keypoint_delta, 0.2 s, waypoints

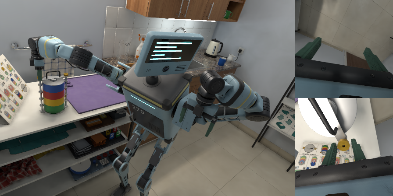R -534 658 1155, 0 100 0, 47 0 -88, 37. L 296 496 684, 0 100 0, 82 0 -58, 110. Base. Camera 921, 10 50 86, 98 -20 0

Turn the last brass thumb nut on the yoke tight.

R500500500480500482520500518 L500500500
